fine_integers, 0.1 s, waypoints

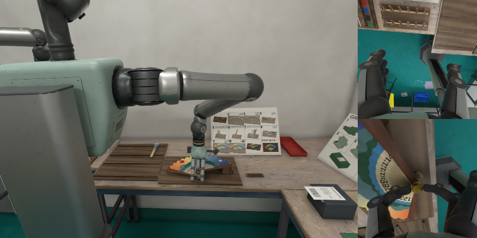R 347 -385 46, -5 0 -100, -99 10 5, 21, tips 0 -21 129, 23 102 129, 0 18 130, -23 102 130. L 418 359 415, -1 0 -100, 0 -100 0, 126, tips 0 76 145, 23 -74 147, 0 -74 147, -23 -74 147. Base. Camera -510 -392 632, 94 11 -33, 10 -99 -5
34674,-38502,4607,20840,-23009,-540,2140,0,-2071,12861,2303,10246,12912,0,1840,13032,-2303,10190,12972,41834,35857,41550,31386,-16,-124,12610,0,7573,14487,2303,-7407,14654,0,-7407,14654,-2303,-7407,14654,0,0,0

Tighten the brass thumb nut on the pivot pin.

34663,-38534,4639,21155,-22714,-518,2204,0,-2141,12879,2303,10217,12898,0,1817,13054,-2303,10296,12955,41807,35794,41592,31435,-3,-27,12610,0,7575,14485,2303,-7409,14653,0,-7409,14653,-2303,-7408,14653,-23,-15,-2
